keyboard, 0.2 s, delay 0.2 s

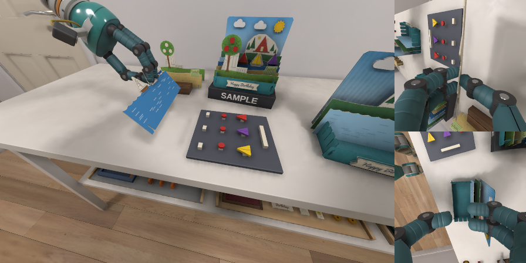R 276 -45 202, 1 100 0, 39 0 92, 19, tips 0 -19 129, 12 17 130, -12 17 131. L -111 111 304, 70 71 -12, -69 71 14, 0, tips 0 6 145, 12 -8 146, -12 -8 146. Base. Head 11 43. Camera 231, 0 68 74, 100 0 0

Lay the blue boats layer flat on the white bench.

R> x1 B 1 0 0.0
